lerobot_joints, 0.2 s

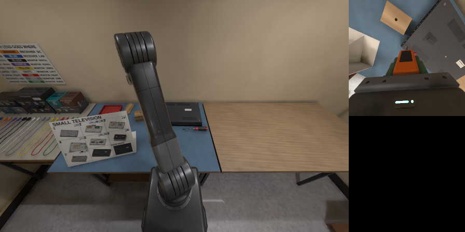R joints -27 42 77 0 61 -19, 576 186 207, 1 0 -100, 71 -70 1, 42. Torso joints 513. Base. Head 0 45. Camera -89 1 757, 71 0 -71, 0 -100 0
{"j1.pos": -26.6, "j2.pos": 41.9, "j3.pos": 76.6, "j4.pos": -0.1, "j5.pos": 60.9, "j6.pos": -18.6, "grip.pos": 38, "t1.pos": 512.7, "forward.pos": 0.0, "left.pos": 0.0, "turn_left.pos": 0.0, "pan.pos": 0.1, "tilt.pos": 45.0}

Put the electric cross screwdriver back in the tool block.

{"j1.pos": -26.6, "j2.pos": 42.6, "j3.pos": 77.0, "j4.pos": 0.1, "j5.pos": 60.2, "j6.pos": -18.6, "grip.pos": 29, "t1.pos": 512.1, "forward.pos": 0.0, "left.pos": 0.0, "turn_left.pos": 0.0, "pan.pos": 0.0, "tilt.pos": 45.0}
